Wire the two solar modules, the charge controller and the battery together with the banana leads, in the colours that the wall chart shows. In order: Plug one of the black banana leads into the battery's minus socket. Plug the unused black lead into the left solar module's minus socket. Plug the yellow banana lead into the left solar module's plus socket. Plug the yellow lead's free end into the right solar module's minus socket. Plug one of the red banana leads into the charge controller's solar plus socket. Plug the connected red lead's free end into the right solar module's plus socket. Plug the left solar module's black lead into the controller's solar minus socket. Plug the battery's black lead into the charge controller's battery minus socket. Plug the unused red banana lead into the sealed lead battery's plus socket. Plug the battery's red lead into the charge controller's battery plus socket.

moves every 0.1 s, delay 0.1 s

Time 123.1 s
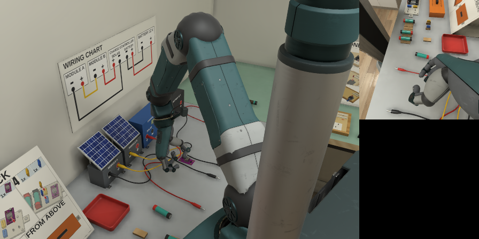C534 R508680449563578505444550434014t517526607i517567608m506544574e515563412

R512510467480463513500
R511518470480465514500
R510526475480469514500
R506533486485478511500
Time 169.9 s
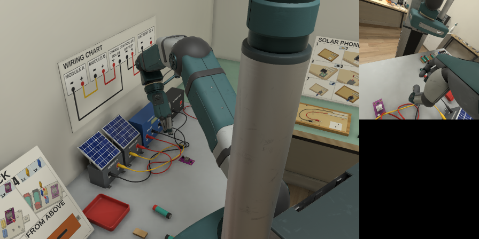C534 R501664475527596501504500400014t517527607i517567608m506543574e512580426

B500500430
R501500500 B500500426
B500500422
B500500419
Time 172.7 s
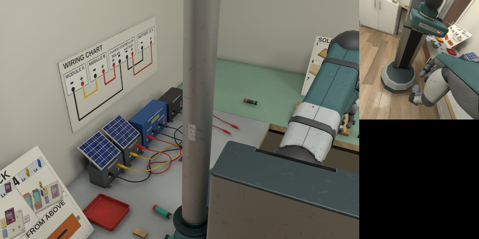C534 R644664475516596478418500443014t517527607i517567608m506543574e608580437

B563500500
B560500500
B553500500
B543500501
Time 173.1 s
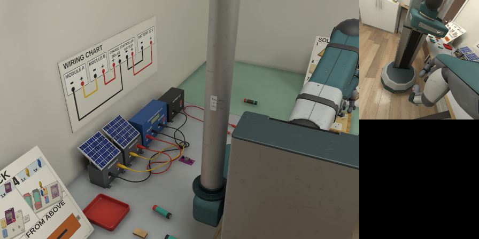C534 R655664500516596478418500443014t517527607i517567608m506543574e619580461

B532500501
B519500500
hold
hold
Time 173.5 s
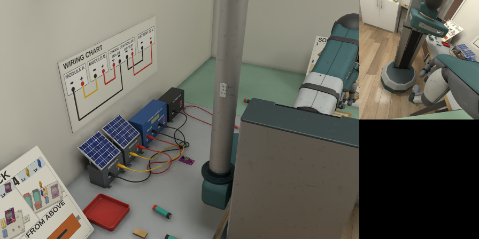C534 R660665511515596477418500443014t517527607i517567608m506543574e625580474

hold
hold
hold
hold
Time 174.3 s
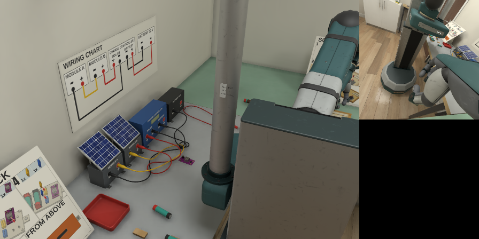C534 R653665511517596478421500439014t517527607i517567608m506543574e622578475

R445503512500487500500
R439504513500485500500
R436504513500483501500
R436504513500483501500
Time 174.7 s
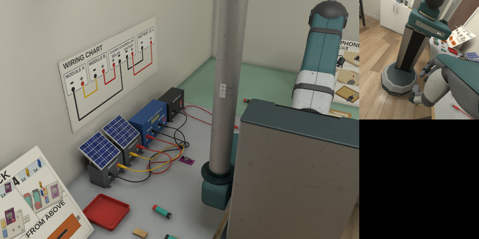C534 R628666517521596482435501424014t517527607i517567608m506543574e608573478

R437505513500483500500
R438505514500483500500
R438505514500483501500
R438507514500483501500
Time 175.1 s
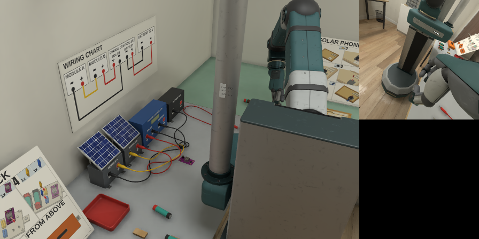C534 R599668523525596488456500410014t517527607i517567608m506543574e590571481

R439509513500484501500
R439512514500484501500
R440517514500485501500
R443523513500486500500
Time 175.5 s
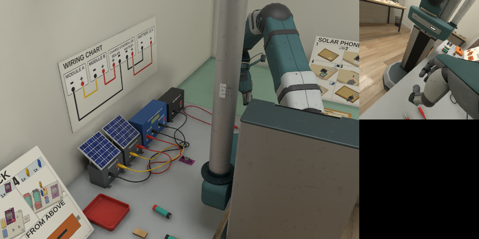C534 R572673529527596494479500402014t517527607i517567608m506543574e573576485

R456536511501490500500
R471547508501493501500
R488548505
R498542502
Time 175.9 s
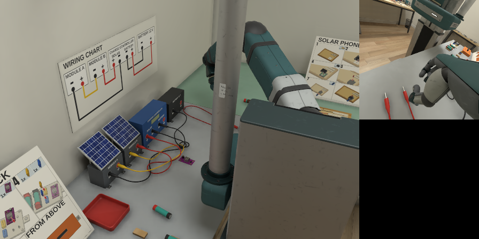C534 R554689533528596498493500400014t517527607i517567608m506543574e560590490

R502531501
R502521501
R502511500
hold
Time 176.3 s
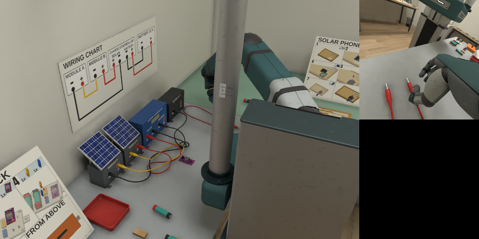C534 R554701533528596498493500400014t517527607i517567608m506543574e558600493

R501500500500500500500
hold
R500500500
hold
hold
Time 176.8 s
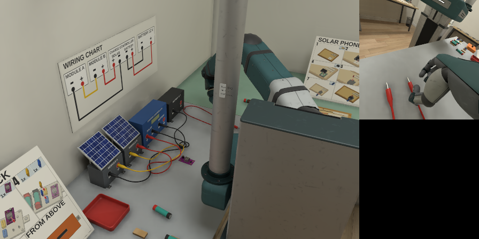C534 R554701533528596498493500400014t517527607i517567608m506543574e559601493

hold
R499499501
hold
hold
hold
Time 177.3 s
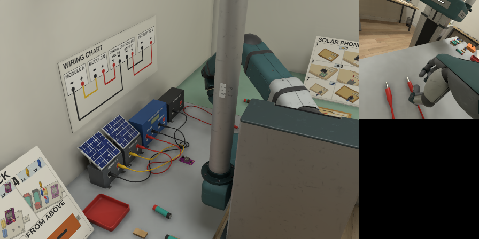C534 R554701533528596498493500400014t517527607i517567608m506543574e558601493

R502504500
R503508501
R503513501500501500500
R503515501
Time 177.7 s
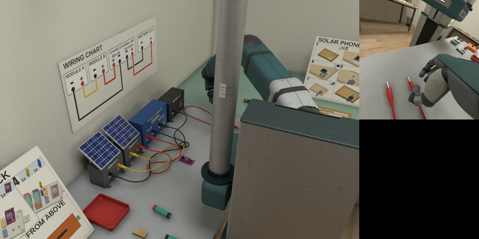C534 R554703533527596498493500400014t517527607i517567608m506543574e559602493

R502515501
R501512501
R501509500
R501505500
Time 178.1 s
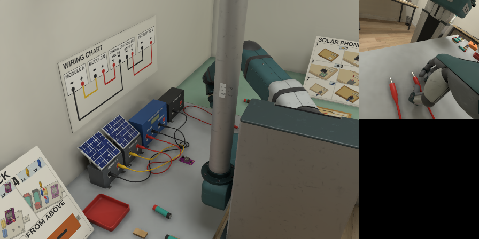C534 R555709534528596498492500400014t517527607i517567608m506543574e559607494

hold
hold
hold
Rt501505500i501495500
hold
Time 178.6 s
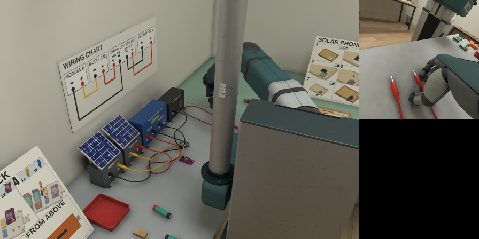C534 R555710534527596498492500400014t517527607i517567608m506543574e559608495

hold
Ri500495500
Ri500495500
Rt499497500i500495500
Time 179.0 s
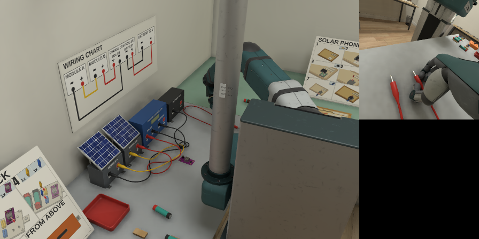C534 R555710534527596498492500400006t518532607i518561608m506543574e559608495

Ri501495500
Rt500497500i501495500
Ri501495500
Ri500495500
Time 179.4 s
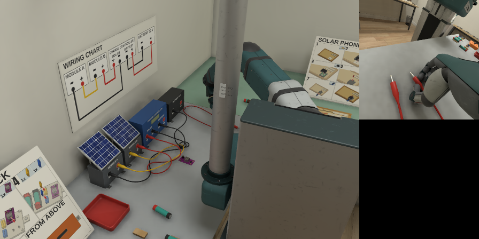C534 R555710534527596498492500400006t517528607i519556608m506543574e559608495

Rt500503499i500499499
Rt500506498i500497497m500500497
Rt501509496i502494495
Rm500500497
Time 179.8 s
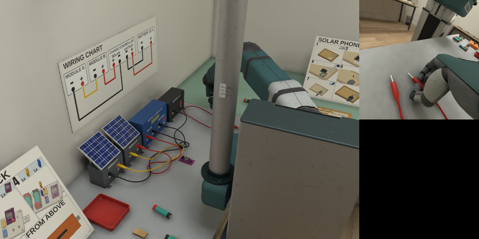C534 R555710534527596498492500400002t518532606i519553607m506543573e559608495

Rt501507497i502492496m500500497
Rt500506498m500500497
Ri500490495m500500497
R500499500t500509495i497488492m500500497
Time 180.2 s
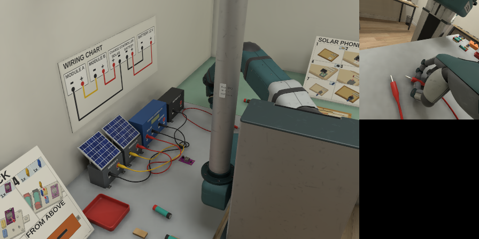C534 R555710534527596498492500400000t518534606i525553608m506543569e559608495

R500497500t502514492i497485490m500500497
R499492499t504515491i498486490m500500497
R499483500501502498500t504516490i501483488m500500497
R498473501504506495500
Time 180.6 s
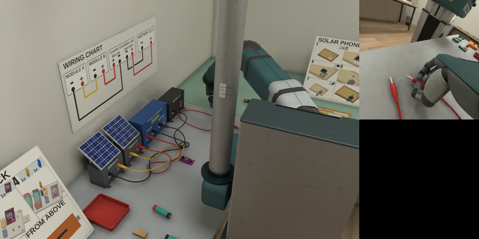C534 R555708534528596498492500400000t517535606i519553608m506543566e559607494

R497464502508513490500
R495457503512521486500m500501498
R494455504514526483500
R493457506515530483500
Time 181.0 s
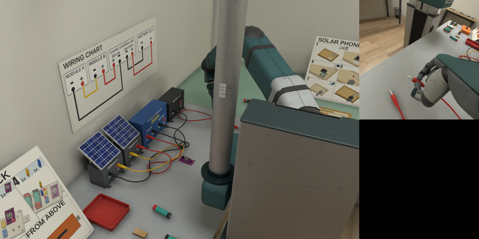C534 R554691535543590503470517406000t517535606i519553609m506544563e559594491

R492464509515531484500
R491472510515533485500
R491479512515534487500
R491484514514534488500
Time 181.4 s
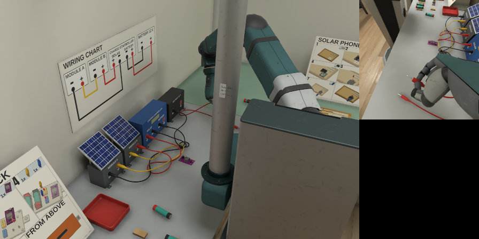C534 R551677539563578497439546436000t517535606i519553609m506544563e558584486

R491489515513534490500
R490493515513535491500
R490494516513536492500
R490495516513536493500
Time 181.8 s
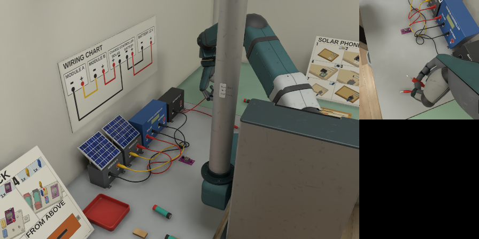C534 R546672544567570477426565483000t518535606i519553609m506544563e558584486

R491498516513536495500
R491499517512537496500
R491499517512537497500
R492500517511537498500
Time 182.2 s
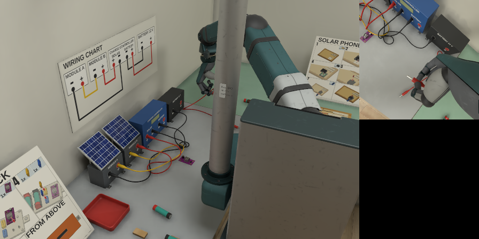C534 R541671551554571456436569534000t518535606i519553609m506544563e559585487

R492501516511537500500
R492503515511537501500
R491504514510537502500
R491507514510537503500
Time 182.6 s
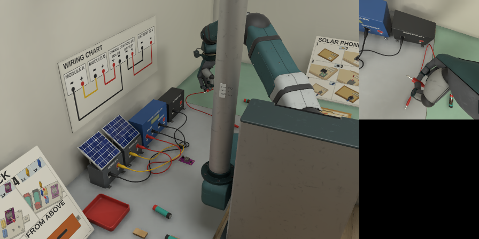C534 R537672557526579445466561572000t518535606i519553609m506544563e560583486

R492510514510538505500
R492513514509538506500
R491520513509537507500
R490529513508536509500
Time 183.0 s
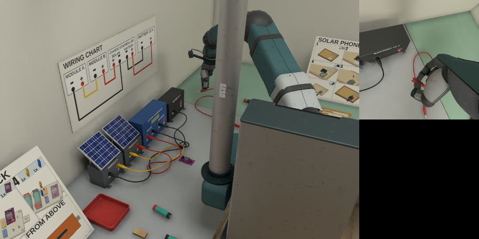C534 R531677563490587451508550587000t518534606i519553609m506544563e561581486

R490539511507533509500
R491544510506528509500
R491540508505521507500
R491530507504514505500
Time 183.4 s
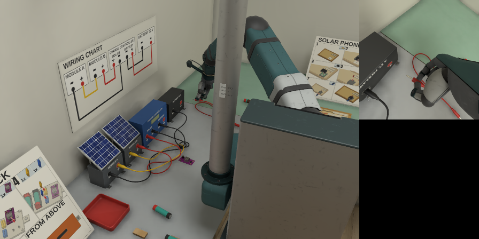C534 R526694569460587471540545580000t518534606i519553608m506544563e560586488

R492518505502506503500
R494508503
hold
hold
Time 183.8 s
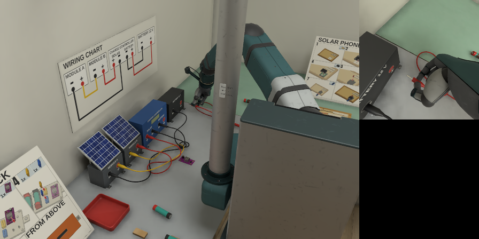C534 R523700571455586476545545577000t518534606i519553609m506544563e558592490

R500500500501500500500
R499500501
R496500502500499500500
R495500503500498499500
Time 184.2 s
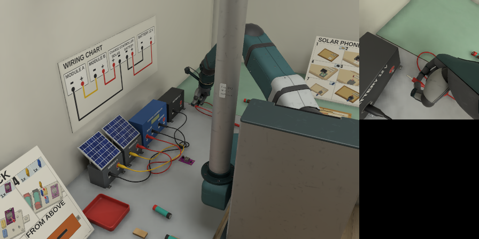C534 R522700571455586477545544578000t518534606i519553609m506544563e558592490

R495500503
R495500502499499500500
R494500502500498500500
R494500502500498500500
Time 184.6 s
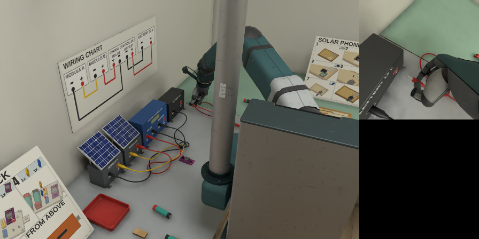C534 R520700572456586475543545578000t518534606i519553609m506544563e557594490

R495500503
R495500503499499500500
R495500502500498500500
R494500502500498500500
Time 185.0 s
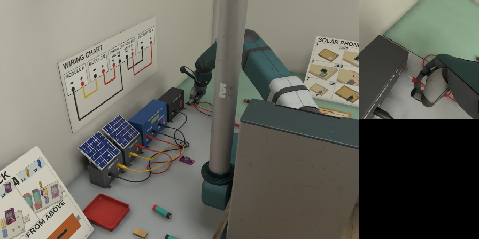C534 R518700573457586474542545579000t518534606i519553609m506544563e556597491

R495500503500498500500
R495500503
R495500502
R495499502500499500500
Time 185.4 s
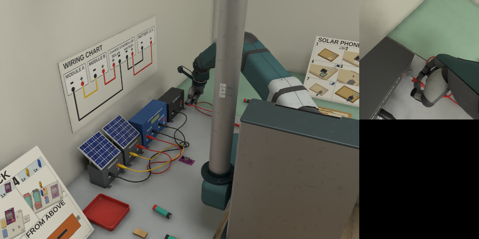C534 R515701575458587473540544580000t518534606i519553609m506544563e554599491

R495499503t502516491m500501500
R495500503
R495500503
R496500502i504482486
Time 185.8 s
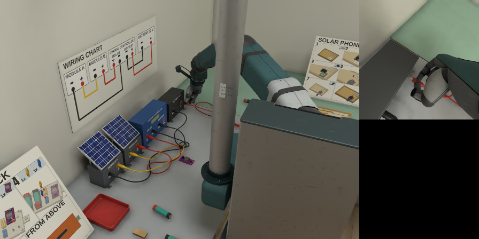C534 R513700576458587472539545580000t518534606i519553609m506545562e554601491

hold
hold
hold
hold
R498500501500499500500
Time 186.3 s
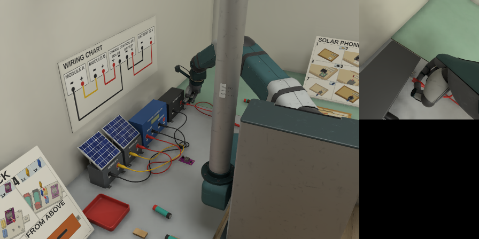C534 R513700576458587473539545580000t518534607i519553609m506545562e553602491

R496500502
R495500503
R494500504
R493500504500499500500
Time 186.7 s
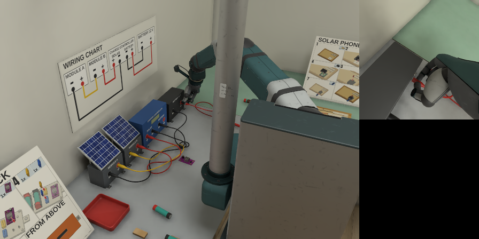C534 R512700576458587472539545581000t518534606i519553609m506545562e553603492

R492500504
R492500504500499500500
R491500505
R492500505
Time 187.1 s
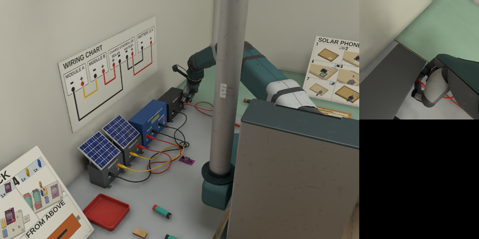C534 R510700577459587471538545581000t516535606i519553609m506545562e552606492

R499501501500500500500t504517490i504483487
R500500500
hold
hold
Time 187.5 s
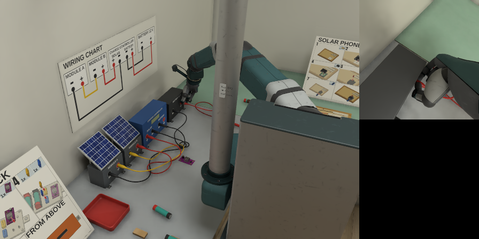C534 R510700577459587472538545581000t516535606i519553609m506545562e552606492

R499501500
R500501500
Rt503514492i503485489
R500500500t501506497i501493496
R501500500t500499500i500501500
Rt500497500i500503500
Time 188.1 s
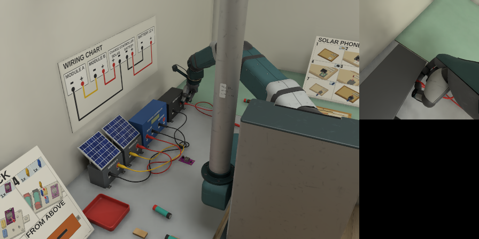C534 R510700577459587472538545581000t516534606i519553609m506545562e552606492

R501500500t500495500i500505500
R503492500t499489500i498515499m500499504
R507481500t500489500i498513499m500498507
R515470497499495498500t501496500i499509499m500498507
